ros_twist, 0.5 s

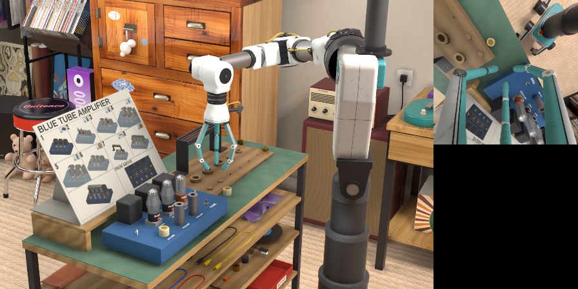R 399 -237 137, 1 2 -100, -9 100 2, 42, tips 0 -27 200, 23 13 200, -24 14 200. Base. Camera 149 1747 992, 12 -92 -37, -99 -13 1

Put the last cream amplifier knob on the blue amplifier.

twist: {linear: {x: -0.035, y: -0.108, z: -0.120}, angular: {x: -0.03, y: 0.00, z: 0.03}}
gripper: {position: 0.042}
thumb: {thumb_x: 0.000, thumb_y: 0.000, thumb_z: 0.000}
index: {index_x: 0.000, index_y: 0.000, index_z: 0.000}
middle: {middle_x: 0.000, middle_y: 0.000, middle_z: 0.000}
cmd_vel: {linear: {x: 0.000, y: 0.000}, angular: {z: 0.000}}
